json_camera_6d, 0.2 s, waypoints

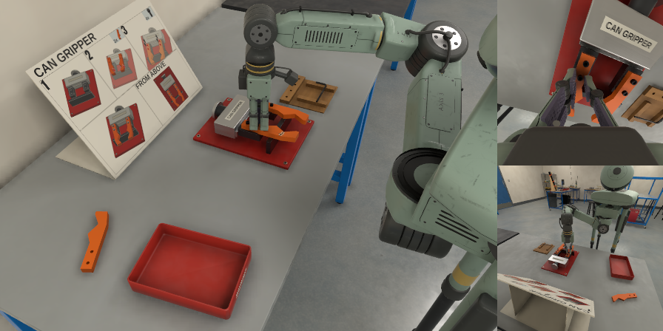R 27 -111 997, 1 70 71, 8 -71 70, 14. Base. Camera 712, -2 -70 -71
{"arm": {"position": [0.027, -0.111, 0.997], "rotation": [-0.997, -0.049, 0.065, 0.081, -0.709, 0.700], "gripper": 0.014}, "base": [0.000, 0.000, 0.000]}

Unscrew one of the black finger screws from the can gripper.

{"arm": {"position": [0.025, -0.108, 0.994], "rotation": [-0.693, -0.506, 0.513, 0.720, -0.503, 0.477], "gripper": 0.007}, "base": [0.000, 0.000, 0.000]}
